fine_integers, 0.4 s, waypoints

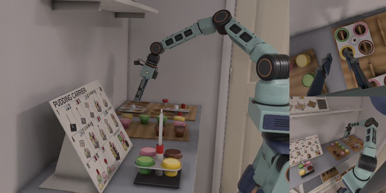R 632 -328 106, 34 -2 -94, -7 -100 0, 42. Base. Camera 368 1407 474, 13 -97 -20, -99 -14 3
63159,-32761,10614,30865,-1039,5376,4227,0,0,0

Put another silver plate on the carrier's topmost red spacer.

66743,-40383,10029,30597,-2008,5477,4227,3,7,0
